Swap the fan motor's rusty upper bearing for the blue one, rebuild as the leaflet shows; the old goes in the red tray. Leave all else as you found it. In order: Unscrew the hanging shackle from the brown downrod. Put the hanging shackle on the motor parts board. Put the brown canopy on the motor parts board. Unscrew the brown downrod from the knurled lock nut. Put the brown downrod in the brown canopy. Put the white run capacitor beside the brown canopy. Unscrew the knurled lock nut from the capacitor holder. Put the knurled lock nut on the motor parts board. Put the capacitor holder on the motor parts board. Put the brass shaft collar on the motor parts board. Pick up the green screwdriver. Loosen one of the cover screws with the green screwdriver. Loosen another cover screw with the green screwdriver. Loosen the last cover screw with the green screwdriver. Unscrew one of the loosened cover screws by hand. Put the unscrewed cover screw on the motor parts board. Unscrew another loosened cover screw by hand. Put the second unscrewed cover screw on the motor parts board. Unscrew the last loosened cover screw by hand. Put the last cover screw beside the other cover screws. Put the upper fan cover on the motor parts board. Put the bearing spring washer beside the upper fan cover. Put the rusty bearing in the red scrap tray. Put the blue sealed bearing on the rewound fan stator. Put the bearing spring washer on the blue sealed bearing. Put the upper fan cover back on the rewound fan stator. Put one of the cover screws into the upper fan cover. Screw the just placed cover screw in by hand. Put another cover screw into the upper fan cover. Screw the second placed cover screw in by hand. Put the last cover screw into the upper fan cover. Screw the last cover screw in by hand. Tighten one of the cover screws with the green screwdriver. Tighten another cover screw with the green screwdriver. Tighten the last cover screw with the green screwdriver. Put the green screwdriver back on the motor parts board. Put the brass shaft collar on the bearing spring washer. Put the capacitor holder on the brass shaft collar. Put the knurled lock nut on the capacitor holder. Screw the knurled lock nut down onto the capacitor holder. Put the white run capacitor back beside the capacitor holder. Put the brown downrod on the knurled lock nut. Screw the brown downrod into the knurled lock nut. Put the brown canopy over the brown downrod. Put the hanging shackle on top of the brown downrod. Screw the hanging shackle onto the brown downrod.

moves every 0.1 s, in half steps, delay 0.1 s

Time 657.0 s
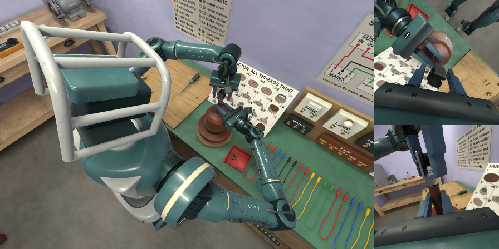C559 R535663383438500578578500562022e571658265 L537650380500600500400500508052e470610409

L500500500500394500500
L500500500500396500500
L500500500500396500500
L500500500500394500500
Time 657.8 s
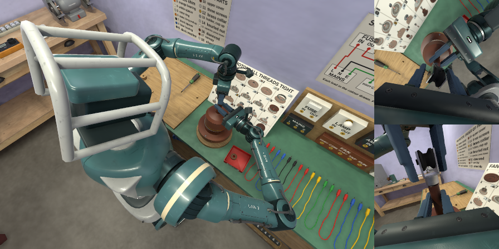C559 R535663383438500578578500562022e571658265 L537650380500600500502500400052e469608409

Re504494500 L500500500500394500500
L500498500500394500500
L501498502500394500500
L500500500500394500500
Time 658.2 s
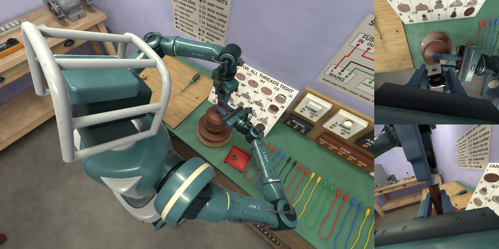C559 R535663383438500578578500562022e571658265 L537650380500600500565500424052e468604409

L500502500500394500500
L500500500500394500500
L500500500502394499500
L500500500500394500500
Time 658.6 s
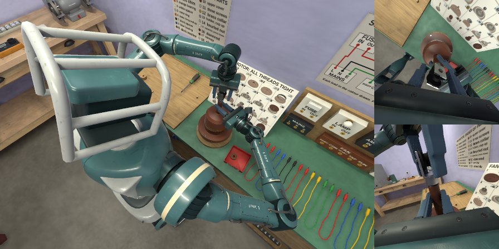C559 R535663383438500578578500562022e571658265 L537650380500600500600500493052e468602409

L500500500500396500500
L500500500500394500500
L499500498500418500500
L500500500500460500500
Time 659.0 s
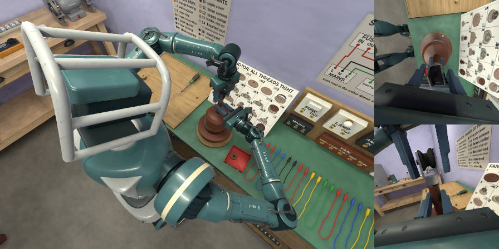C559 R535663383438500578578500562022e571658265 L537650380500600500577500564052e467600408

L501500502500490500500
hold
L500500500500500500473
hold
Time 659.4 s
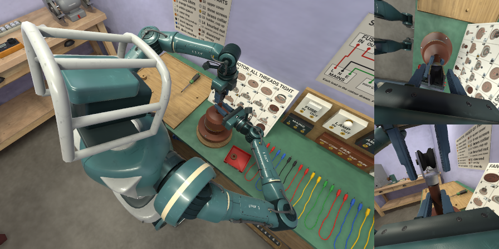C559 R535663383438500578578500562022e571658265 L537650380500600500571500571052e467599408

hold
hold
hold
hold
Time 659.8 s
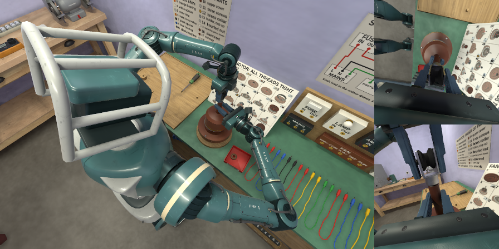C559 R535663383438500578578500562022e571658265 L537650380500600500571500571035e467599408

L500500500500524500500
L500500500500566500500
L500500500500594500500
L500500500500604500500
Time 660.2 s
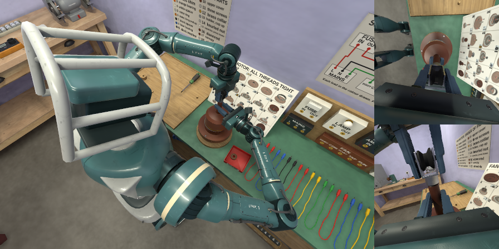C559 R535663383438500578578500562022e571658265 L537650380500600500593500537035e467601408

L500500500500606500500
L500500500500608500500
L500500500500606500500
L500500500500606500500
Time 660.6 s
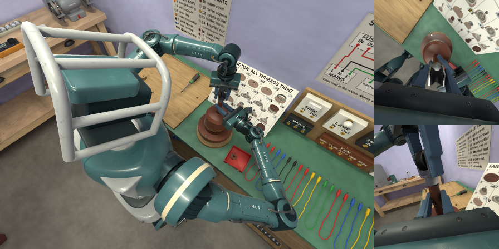C559 R535663383438500578578500562022e571658265 L537650380500600500592500461035e468604409

L500500500500606500500
L500500500500604500500
L500500500500606500500
L500500500500606500500
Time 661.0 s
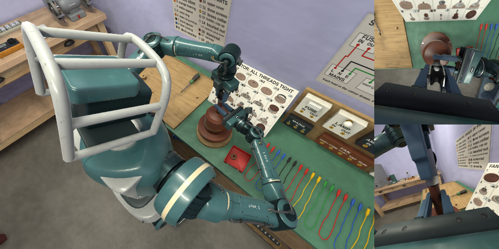C559 R535663383438500578578500562022e571658265 L537650380500600499537499407035e468606409

L500500500500606500500
L500500500502606499500
L502500499502606499500
L502500499500606500500
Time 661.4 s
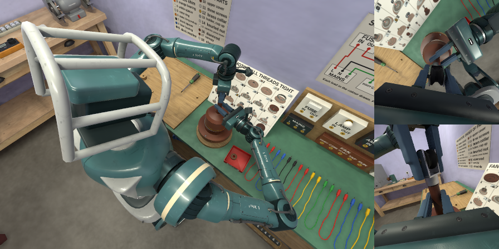C559 R535663383438499578578500562022e571658265 L537650380500600500461499408035e469608410

L502500499500608500500
L500500500500606500500
L500500500500604500500
L500500500500606500500
